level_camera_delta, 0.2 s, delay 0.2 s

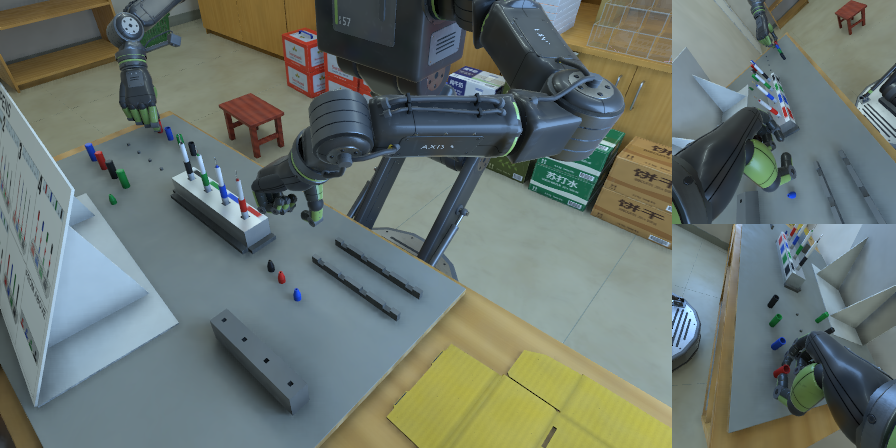R -443 518 948, 0 100 1, 27 1 -96, 1, tips 18 34 106, 20 58 108, 6 43 66, -9 40 58, -21 40 53. L -73 435 511, 0 100 1, 77 0 -64, 9, tips 17 -30 106, 18 -64 108, 6 -43 74, -10 -40 66, -22 -39 60. Base. Camera 1361, -2 66 75, 100 3 0

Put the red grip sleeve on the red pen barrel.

R500487500500500500499t501508496i501493496m500501497r499502498l500501498 L500500500500500500501t500500500i500500500m500500500r500500500l501499499 B500500500
